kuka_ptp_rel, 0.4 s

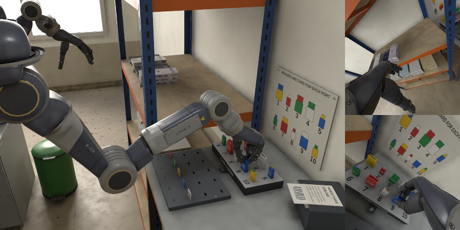R joints -1 38 9 73 -9 -72 5, 641 -260 59, 2 0 -100, 97 -24 2, 6, tips 15 37 124, 24 58 125, 6 57 125, -10 42 56, -22 42 51. L joints -87 -60 135 130 76 -107 15, 326 354 259, 0 0 -100, -100 0 0, 96, tips 15 12 123, 21 -106 124, 4 -106 125, -13 -107 122, -28 -104 102. Torso joints 635. Base. Camera 66 -790 583, 46 77 -44, 85 -52 -2

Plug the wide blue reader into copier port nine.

R: PTP_REL {A1 0.11, A2 -0.74, A3 0.04, A4 -2.01, A5 0.05, A6 2.59, A7 0.28}
R: GRIP(0.0)
R: SET_thumb({thumb_x -0.3, thumb_y 5.3, thumb_z -3.4})
R: SET_index({index_x -0.6, index_y -4.2, index_z -1.6})
R: SET_middle({middle_x 0.1, middle_y -3.4, middle_z -1.8})
R: SET_ring({ring_x 0.1, ring_y 1.2, ring_z -0.5})
L: PTP_REL {A1 -0.48, A2 -0.19, A3 -0.29, A4 -0.23, A5 -0.37, A6 0.13, A7 0.26}
